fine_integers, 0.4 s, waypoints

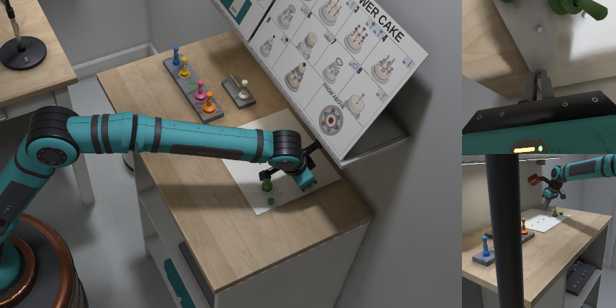R 931 -383 35, 44 -2 -90, 4 100 0, 10. Camera 226 -1099 1415, 33 52 -79, 87 -48 4
93142,-38299,3495,592,26896,-115,1017

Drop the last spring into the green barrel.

86690,-34944,9122,586,26885,-128,0
